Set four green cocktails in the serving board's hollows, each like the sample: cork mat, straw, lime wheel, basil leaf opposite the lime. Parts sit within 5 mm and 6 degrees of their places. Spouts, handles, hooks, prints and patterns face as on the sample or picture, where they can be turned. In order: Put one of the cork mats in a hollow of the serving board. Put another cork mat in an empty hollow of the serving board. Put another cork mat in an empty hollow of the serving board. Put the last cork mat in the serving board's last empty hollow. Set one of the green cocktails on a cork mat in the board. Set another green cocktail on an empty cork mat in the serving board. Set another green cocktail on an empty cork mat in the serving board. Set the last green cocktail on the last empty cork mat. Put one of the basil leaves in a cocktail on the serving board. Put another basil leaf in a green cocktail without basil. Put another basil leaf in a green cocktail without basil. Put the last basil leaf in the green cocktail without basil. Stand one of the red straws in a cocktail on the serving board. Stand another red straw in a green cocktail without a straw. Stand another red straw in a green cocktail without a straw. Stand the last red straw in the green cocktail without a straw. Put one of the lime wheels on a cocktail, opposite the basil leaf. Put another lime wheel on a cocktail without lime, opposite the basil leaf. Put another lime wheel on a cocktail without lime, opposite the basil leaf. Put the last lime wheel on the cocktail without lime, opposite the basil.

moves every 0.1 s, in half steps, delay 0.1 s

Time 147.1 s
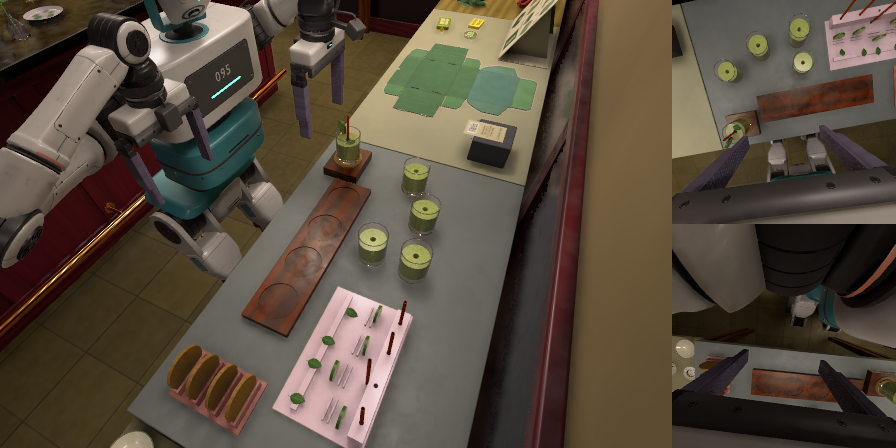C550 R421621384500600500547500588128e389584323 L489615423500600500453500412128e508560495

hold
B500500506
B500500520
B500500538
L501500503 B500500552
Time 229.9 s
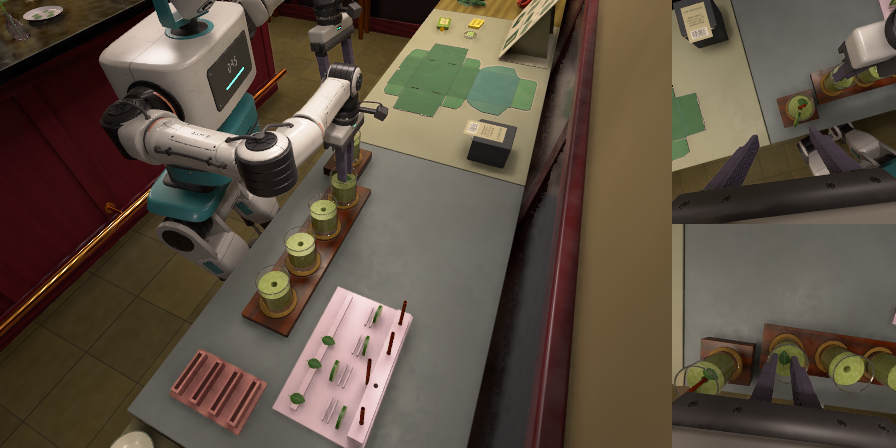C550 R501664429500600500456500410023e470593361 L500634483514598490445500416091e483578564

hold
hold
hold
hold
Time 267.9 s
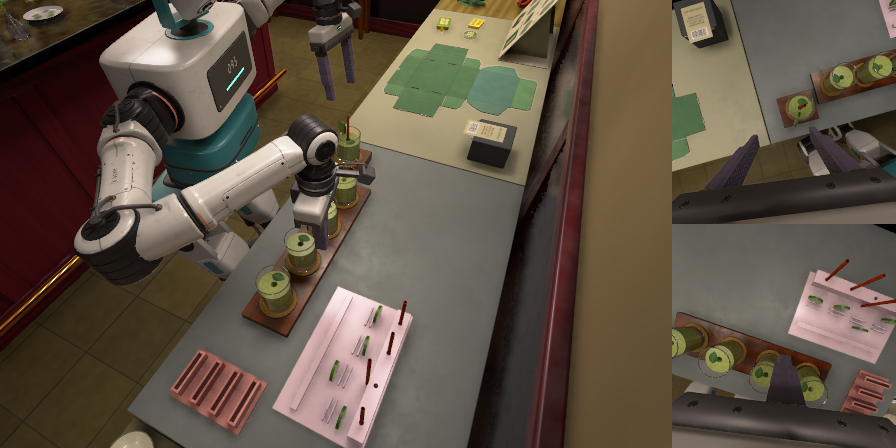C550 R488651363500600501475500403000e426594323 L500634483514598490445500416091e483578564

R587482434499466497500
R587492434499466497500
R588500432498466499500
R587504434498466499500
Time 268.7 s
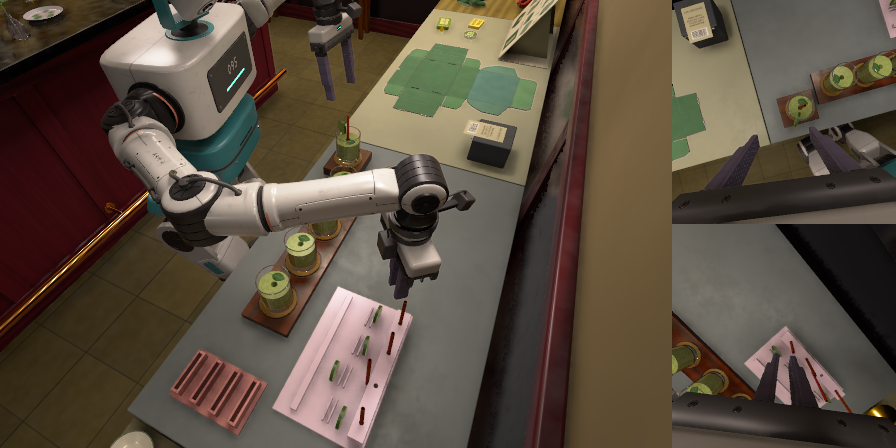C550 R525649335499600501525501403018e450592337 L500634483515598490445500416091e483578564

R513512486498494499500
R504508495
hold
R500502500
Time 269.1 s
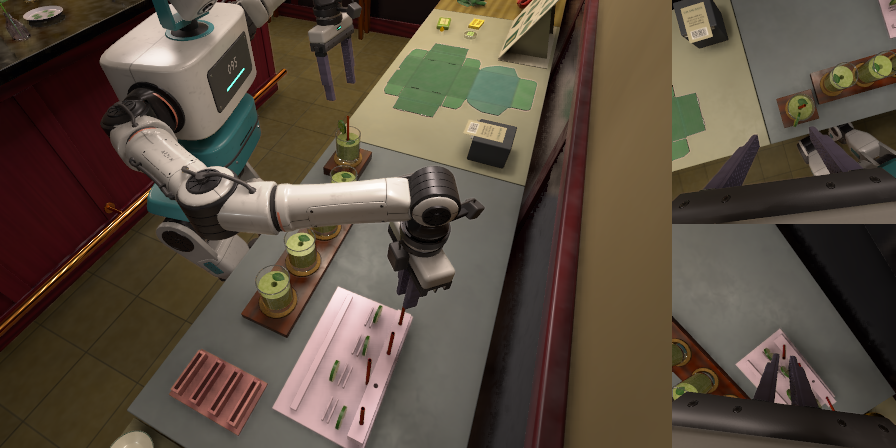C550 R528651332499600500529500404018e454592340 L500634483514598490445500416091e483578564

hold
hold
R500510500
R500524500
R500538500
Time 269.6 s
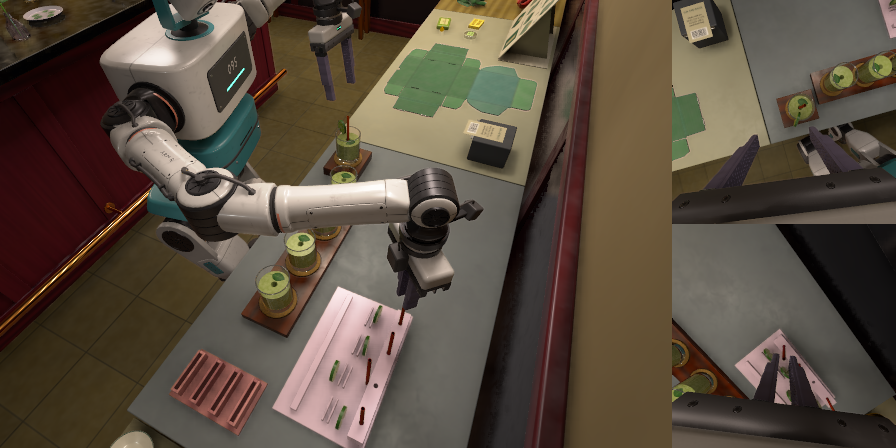C550 R528652332500600500529500404018e454593340 L500634484514598490445500416091e483578564

R503544499501500498500
R500538500
R500526500
hold
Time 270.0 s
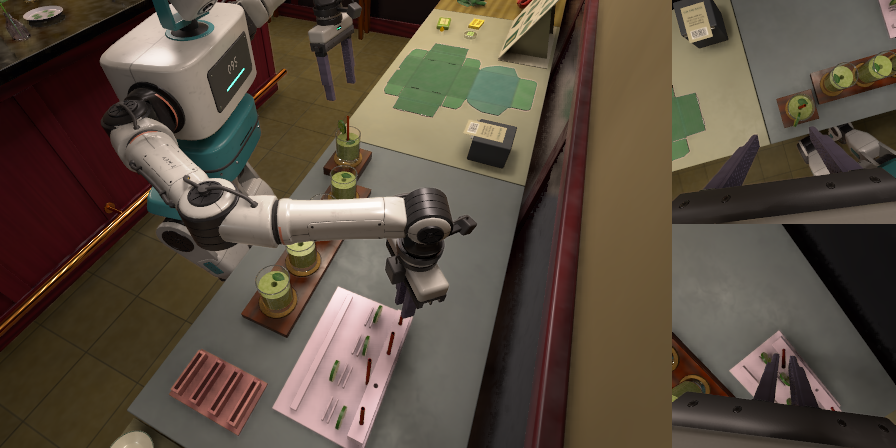C550 R528661332500600500529500404018e453597339 L500634483514598490445500416091e483578564

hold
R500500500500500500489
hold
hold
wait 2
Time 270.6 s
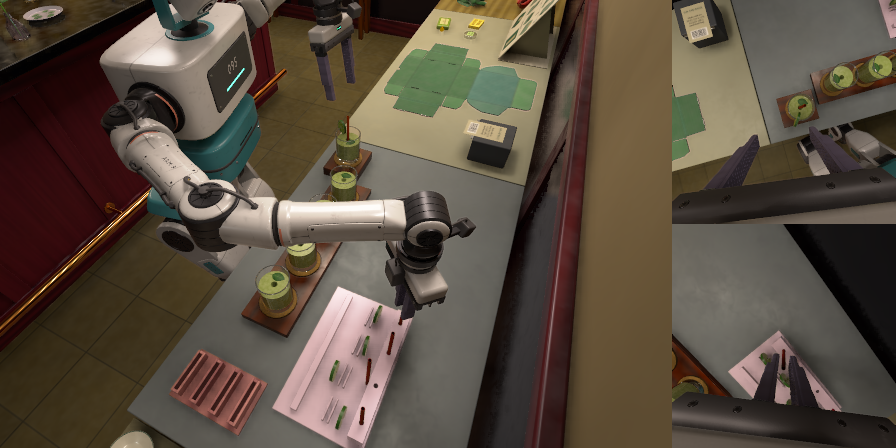C550 R528662332500600500529500404015e453597338 L500634483514598490445500416091e483578564

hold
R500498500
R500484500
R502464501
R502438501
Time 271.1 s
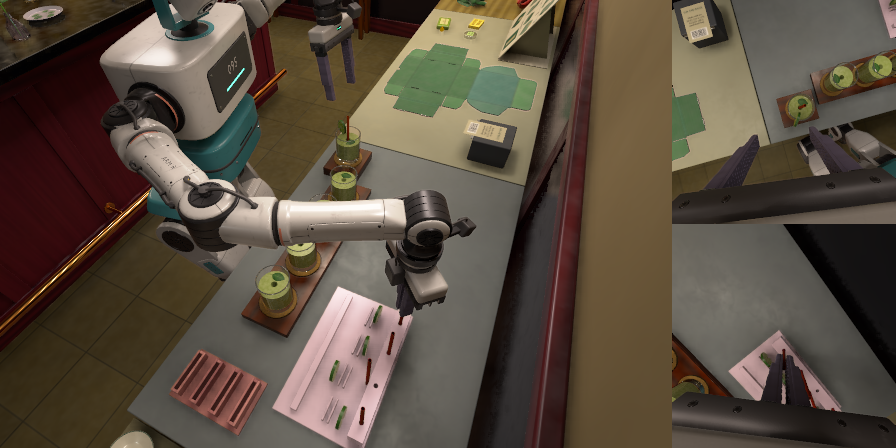C550 R528660332500600500529500404006e453597338 L500634483514598490445500416091e483578564

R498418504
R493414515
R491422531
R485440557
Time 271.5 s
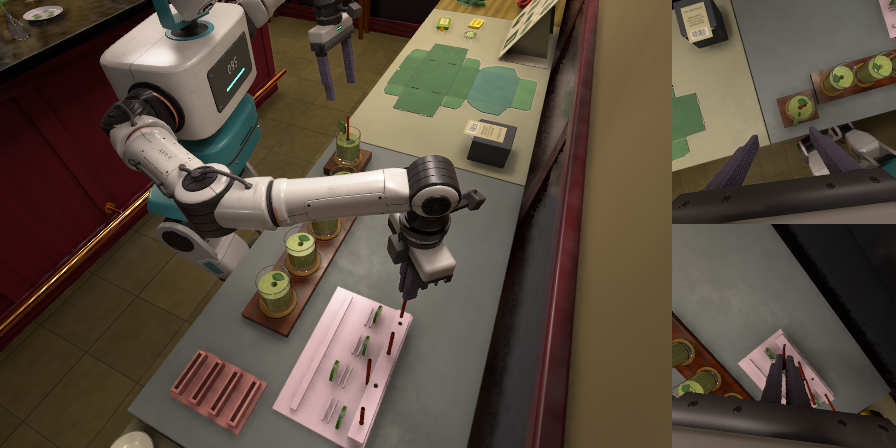C550 R527644333500600500529500404006e453590340 L500634483514598490445500416091e483578564

R480458579
R474472591e486482492
R472478597
R471478599
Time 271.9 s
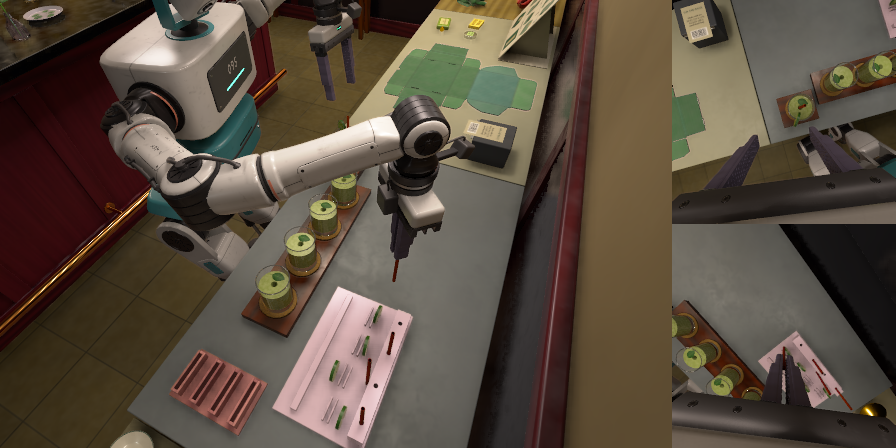C550 R523634349501600500529500404006e451585339 L500634483514598490445500416091e483578564

R472480601
R474480602
R474480602e511470520
R472486601e512466523
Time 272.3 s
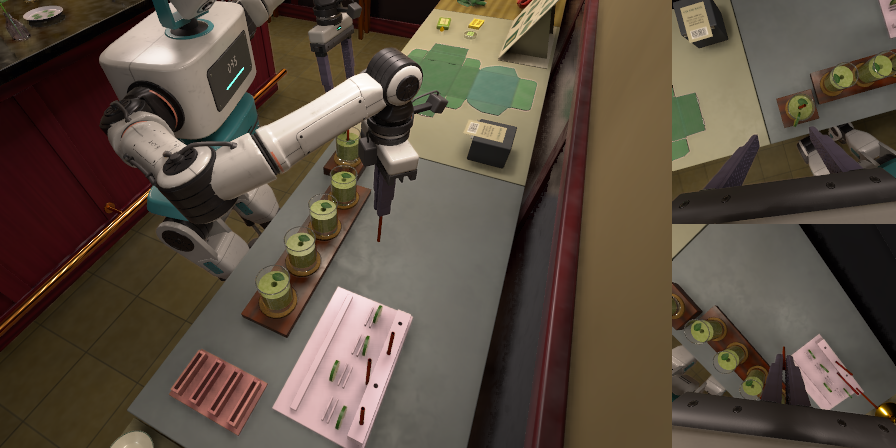C550 R517629371501600500529499404006e452583340 L500634483514599490445500416091e484578564

R472490601e517478525
R471496603e524486530
R471498603
R471498603
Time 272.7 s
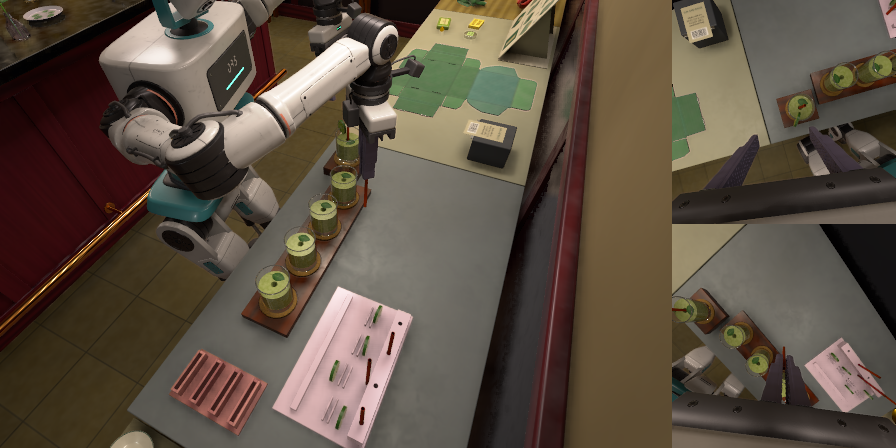C550 R511627394500600500529500404006e455577346 L500634483514598490445500416091e484578564

R474498602
R473500600
R473500593
R478504573
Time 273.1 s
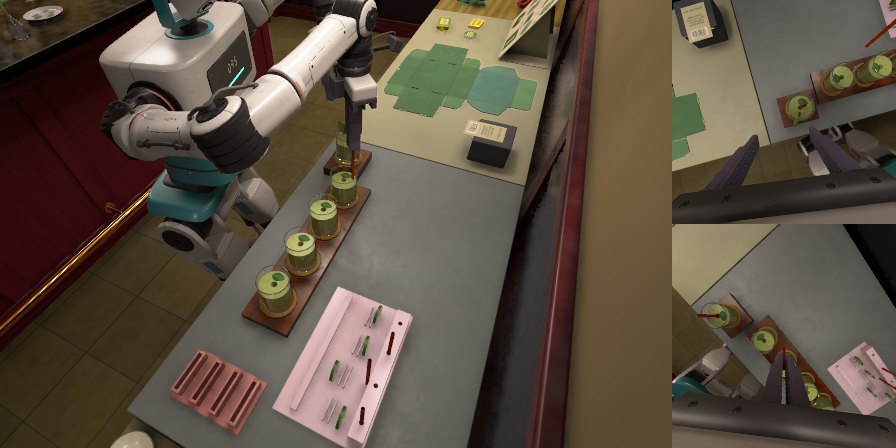C550 R505627416500600500529500404006e462574356 L500634483514598490445500416091e484578564

R484510550
R489514526
R492516507
R496514500
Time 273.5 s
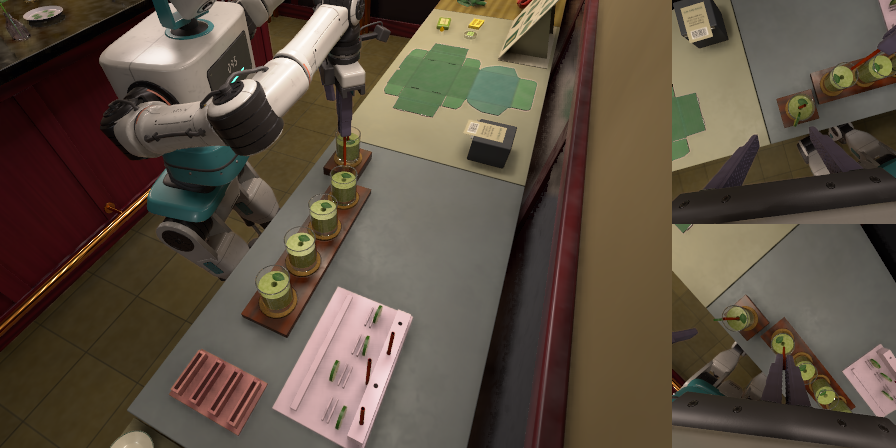C550 R501629428500600500529500404006e466573363 L500634484514598490445500416091e484578564

R498508499500500500500
R500504500
hold
hold
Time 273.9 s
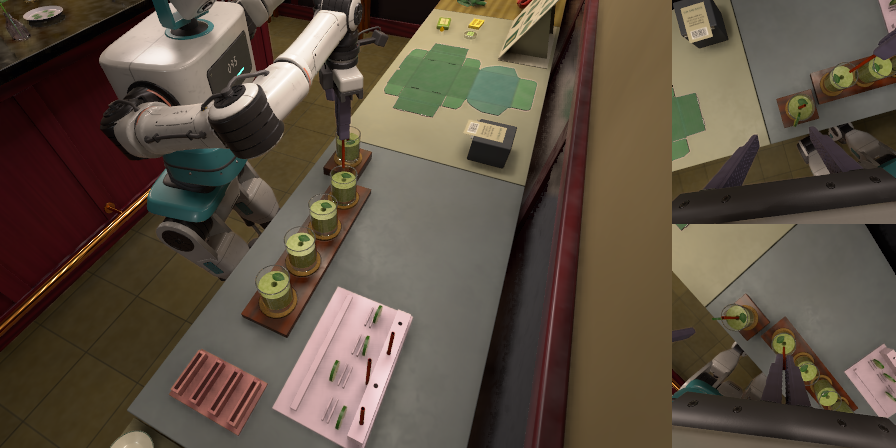C550 R500631428500600500529500404006e466574362 L500634483514598490445500416091e483578564

hold
R500512500
R500528500
R500538500
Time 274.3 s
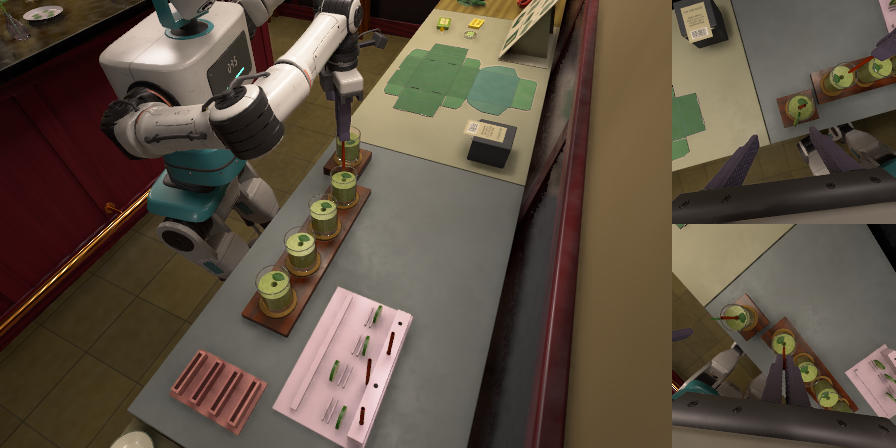C550 R500633428500600500529500404006e466574362 L500634484514598490445500416091e483578564

R500542500
R500534500
R500524500
R501520498
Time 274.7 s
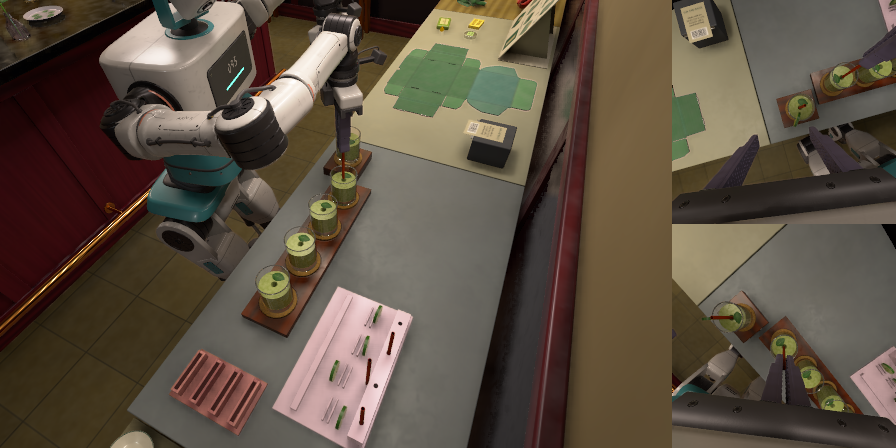C550 R500640428500600500529500404006e467578361 L500634483514598490445500416091e483578564

R500522500
R500524500
R500526500
R500520500
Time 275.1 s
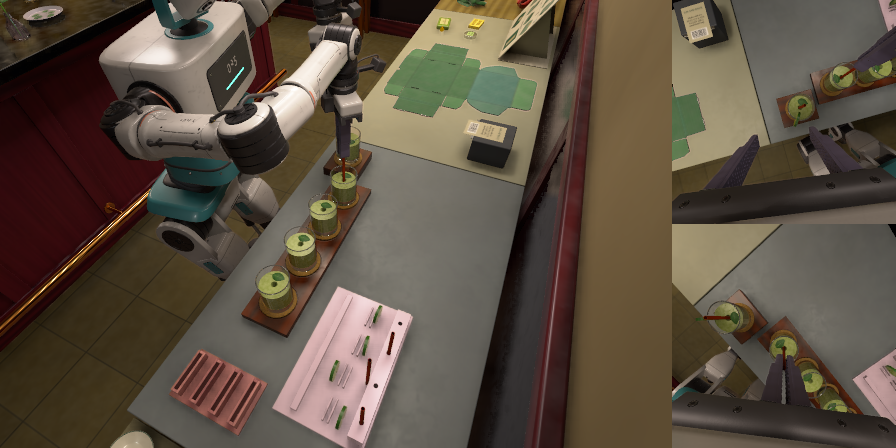C550 R500645428500600500529500404006e467580361 L500634483514598490445500416091e483578564

hold
hold
hold
R500520500
R500534500e501506498
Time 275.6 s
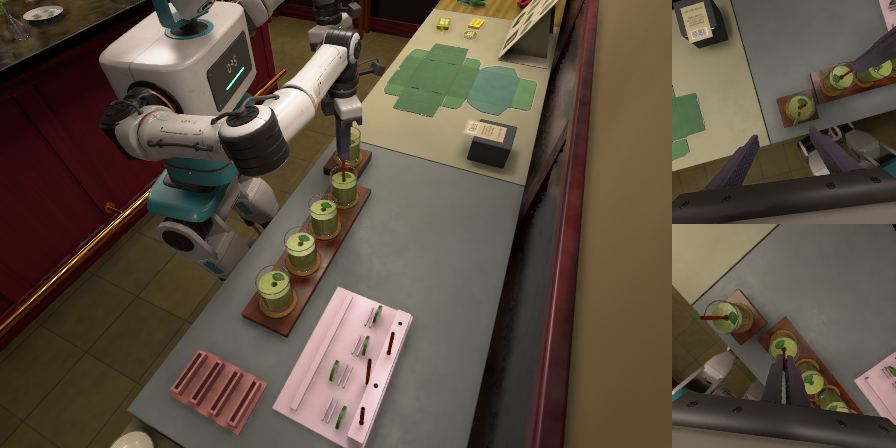C550 R500646428500600500529500404006e468581360 L500634484514598490445500416091e483578564

R500538500e503510499
R500532500500500500512
hold
R500510500
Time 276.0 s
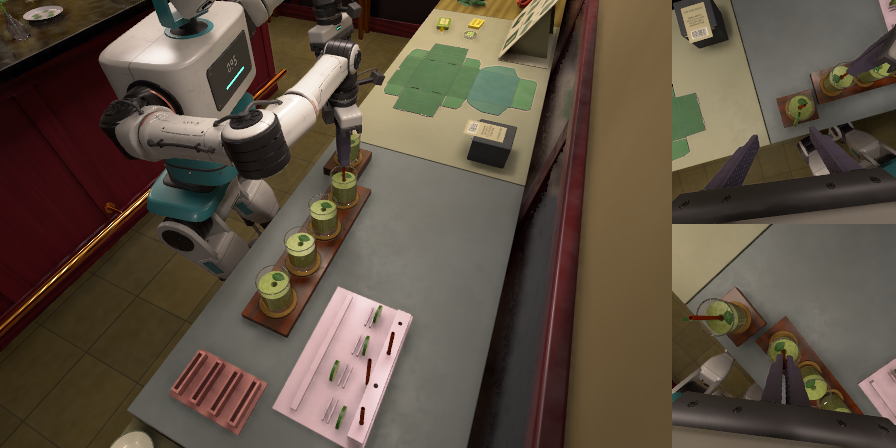C550 R500652428500600500529500404006e468583360 L500634483514598490445500416091e484578564

hold
hold
hold
R500496500
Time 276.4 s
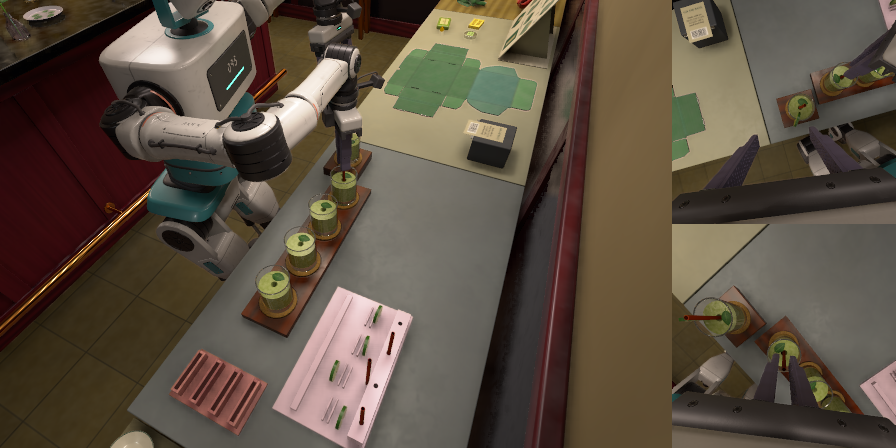C550 R500653428500600500529500404018e468584360 L500634483514598490445500416091e484578564

R501474498
R501450498
R500438500
R499442502
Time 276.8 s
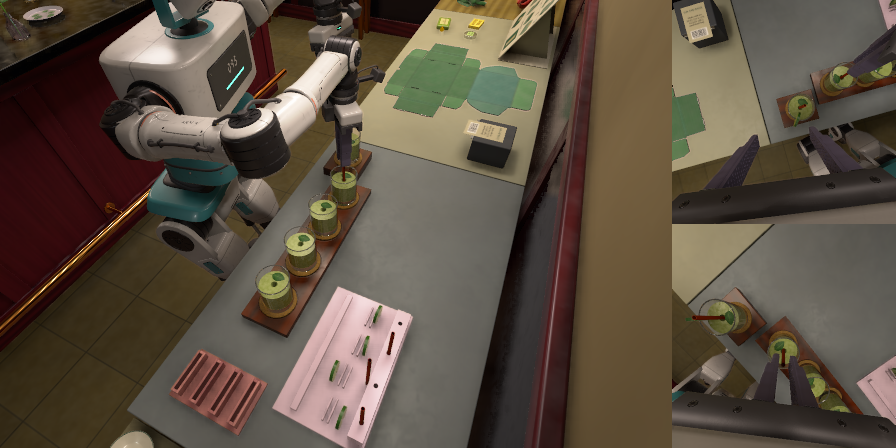C550 R500648428500600500529500404018e467581360 L500634483514598490445500416091e483578564

R500464500
R500488500
hold
R500502500500500500482
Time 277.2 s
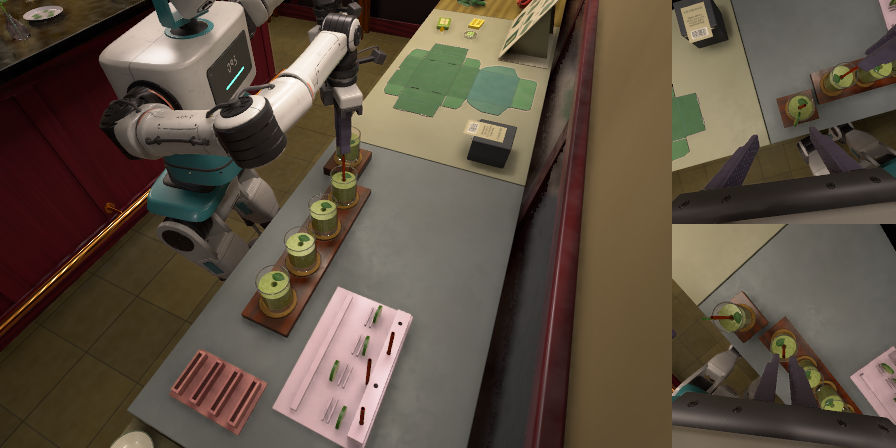C550 R500640428500600500529500404018e467578361 L500634483514598490445500416091e483578564

hold
hold
R500500500
R500502500
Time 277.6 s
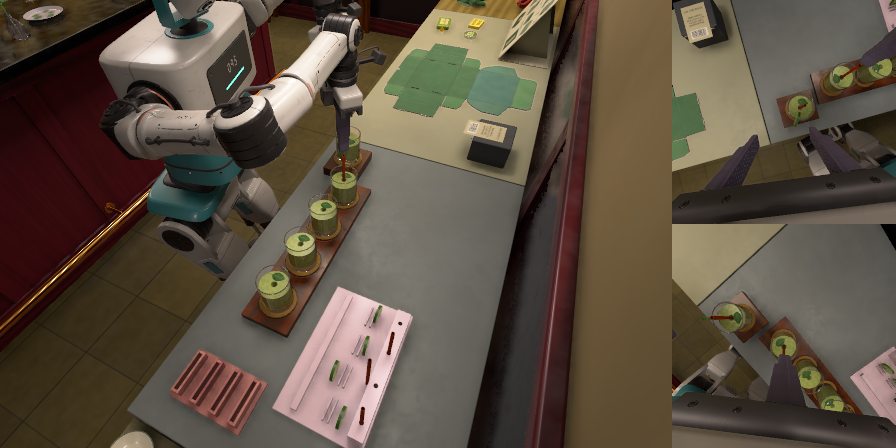C550 R500640428500600500529500404000e467578361 L500634483514598490445500416091e483578564

R500516500
R500532500
R500534500
R500526500
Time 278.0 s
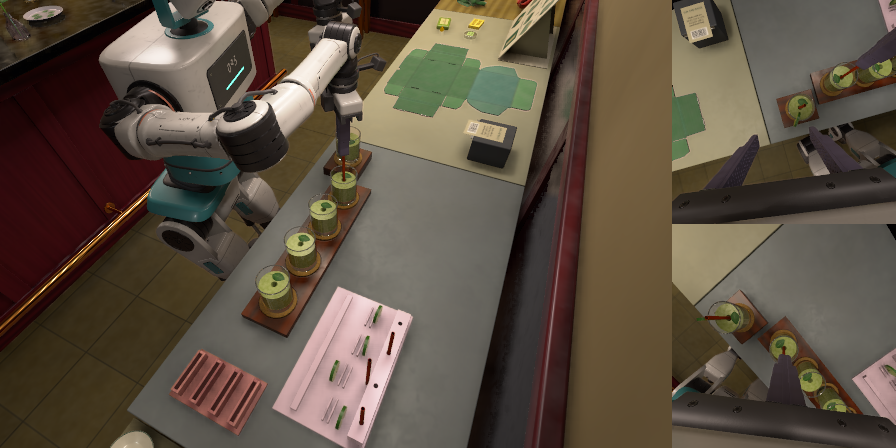C550 R500644428500600500529500404000e467579361 L500634483514598490445500416091e483578564

R500514500
R501510498
R502494490
R504478477
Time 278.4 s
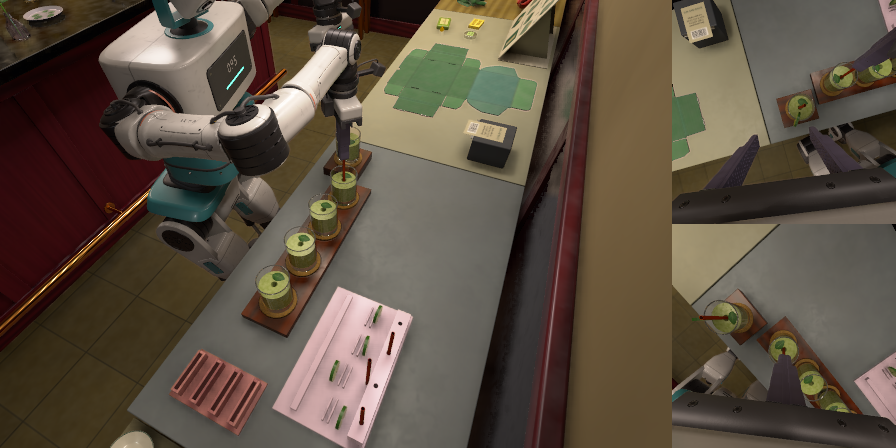C550 R500646428500600500529500404000e467581360 L500634484514598490445500416091e483578564

R510474448
R515480417500500500518
R519488399
R519494394
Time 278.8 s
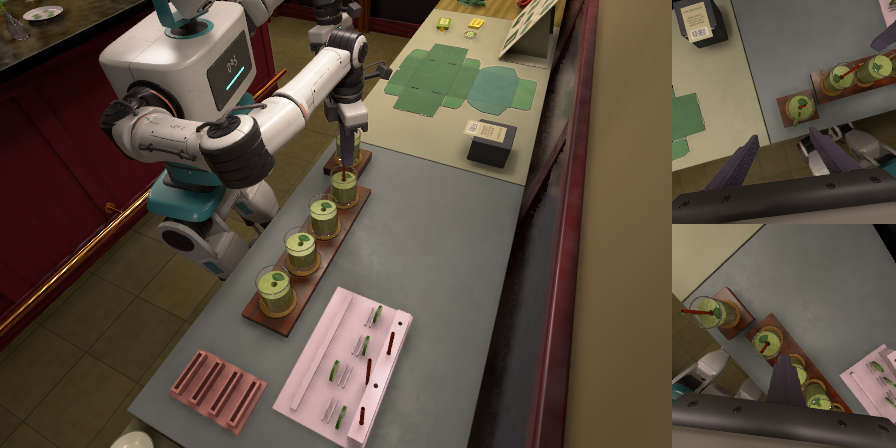C550 R503642414500600500529500404000e463580353 L500634483514598490445500416091e483578564

R520498393
R520498393
R520496393e460504462
R520496393e462502468
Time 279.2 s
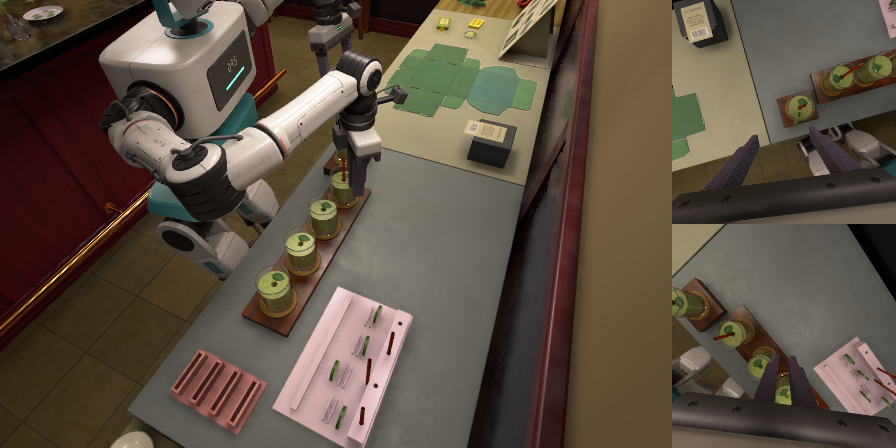C550 R507641391500600501529501404018e453583341 L500634483514598490445500416091e483578564

R520498393
R520504393
R519510394
R521514395
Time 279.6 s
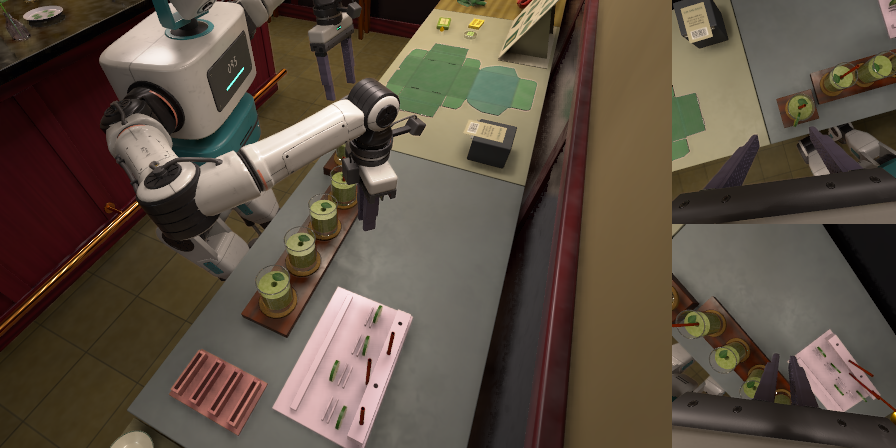C550 R512641367500600501529501404018e445585335 L500634483514598490445500416091e483578564

R521516395
R520516393
R520516393
R520514393
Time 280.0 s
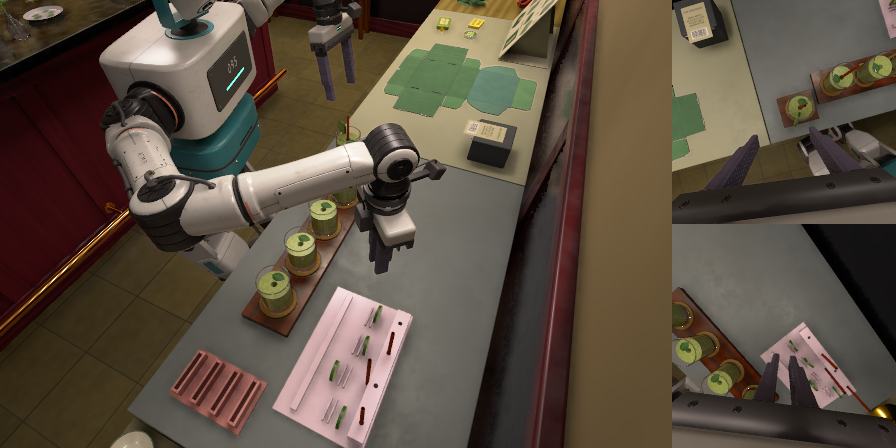C550 R516645344500600501529501404018e443588332 L500634483514598490445500416091e483578564

R521516395
R520516402
R514516425
R507518450
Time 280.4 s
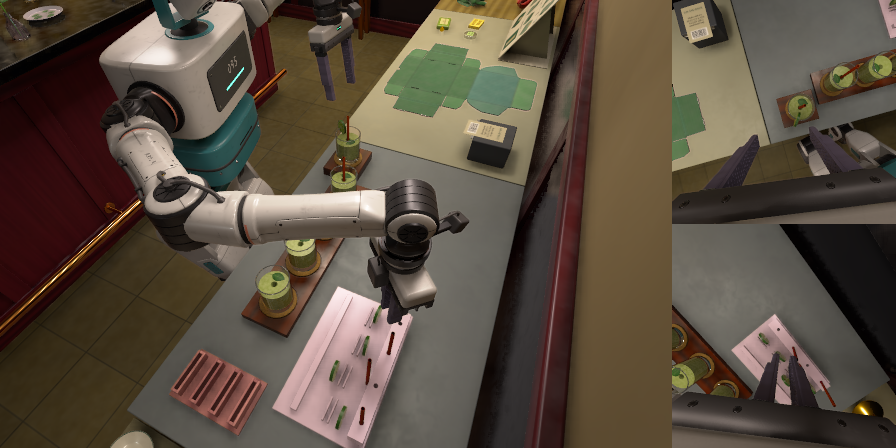C550 R520648322500600501529501404018e446590334 L500634483514598490445500416091e483578564

R504514476
R501510492
R500506500
hold
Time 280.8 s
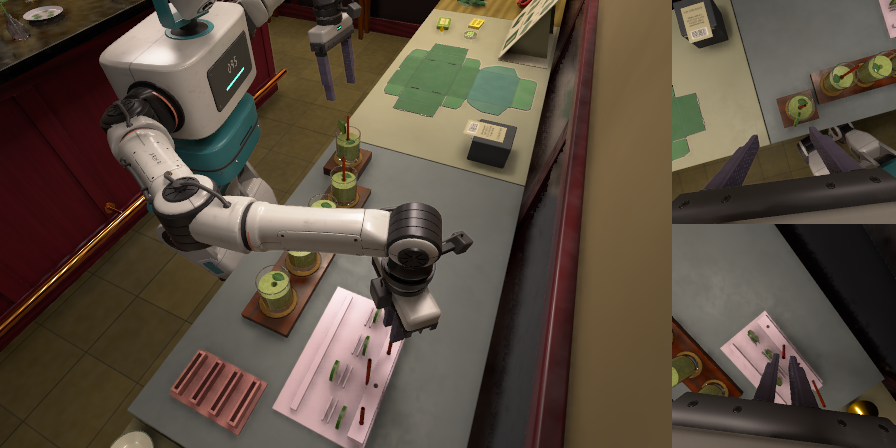C550 R520651317500600500529500404018e448591335 L500634483514598490445500416091e483578564

hold
R501510503
R503522503
R502538501
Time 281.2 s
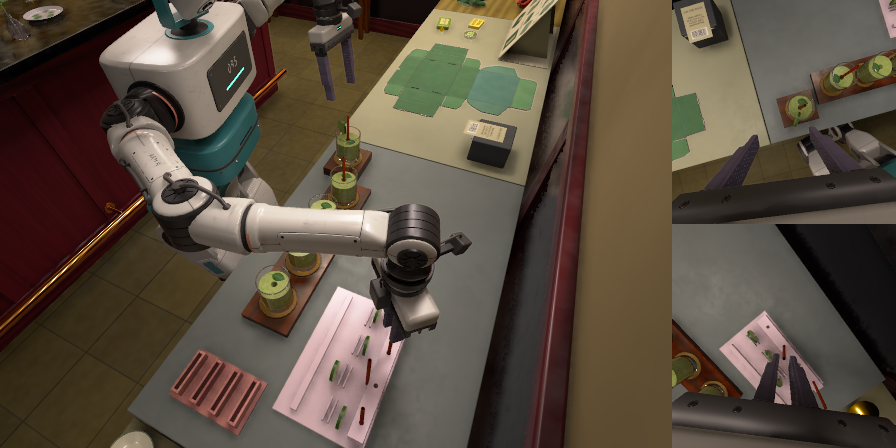C550 R520653317500600500529500404018e447592334 L500634484514598490445500416091e483578564

R502544501
R500538500
R500524500
R500512500
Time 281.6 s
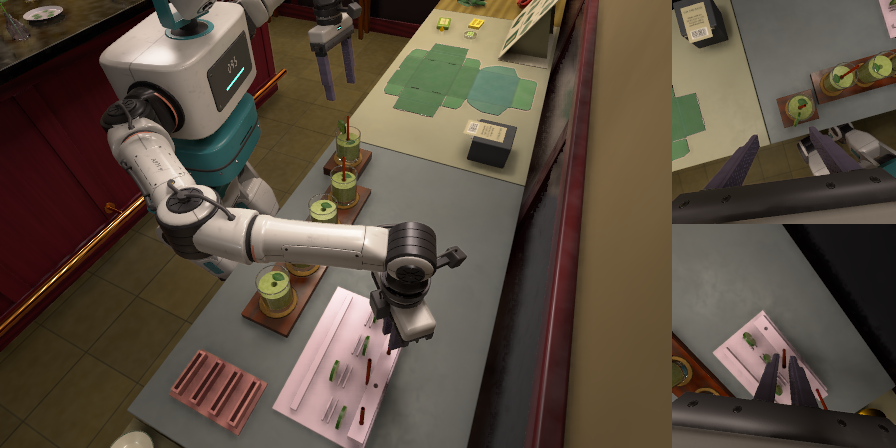C550 R520661317500600500529500404018e447595334 L500634483514598490445500416091e483578564

hold
hold
R500500500500500500489
hold
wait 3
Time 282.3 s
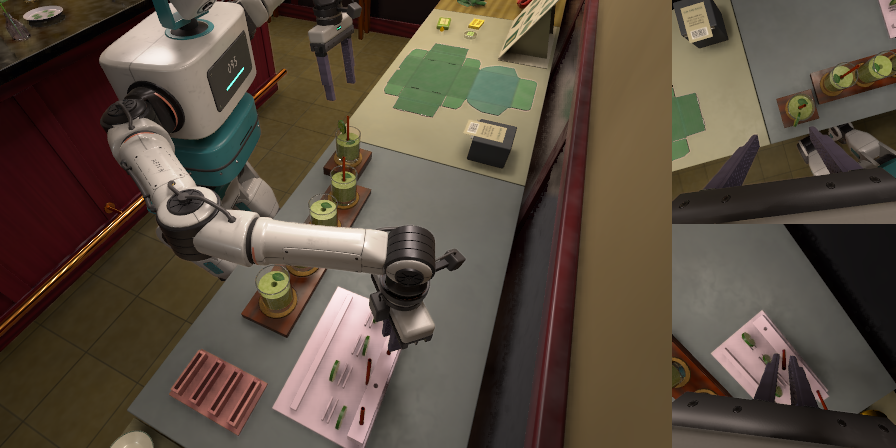C550 R520662317500600500529500404008e447596334 L500634483514598490445500416091e483578564

hold
R500490500
R500474500
R502450501
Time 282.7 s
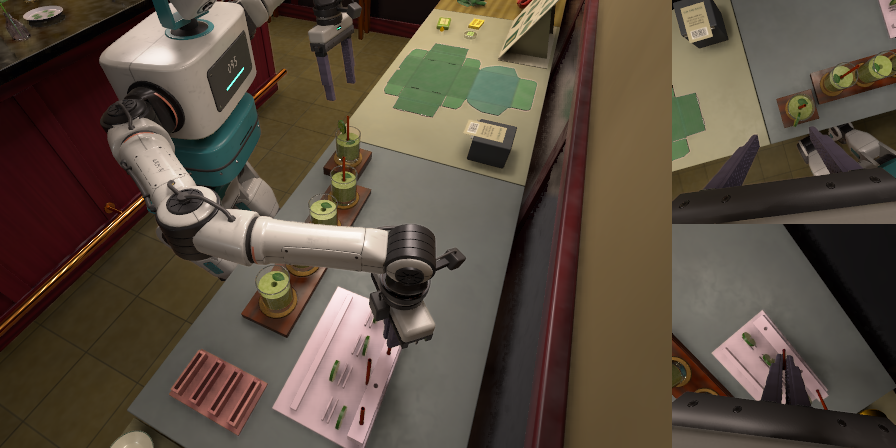C550 R520661317500600500529500404006e447596334 L500634483514598490445500416091e483578564

R502424501e508460510
R496412509
R489414524
R482430545
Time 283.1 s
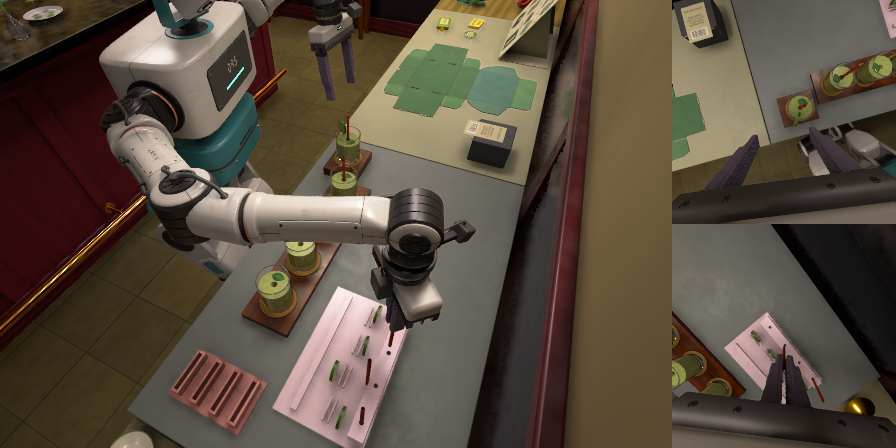C550 R520644319500600500529500404006e448589335 L500634484514598490445500416091e484578564

R473450569
R466466586
R464474596
R464476600
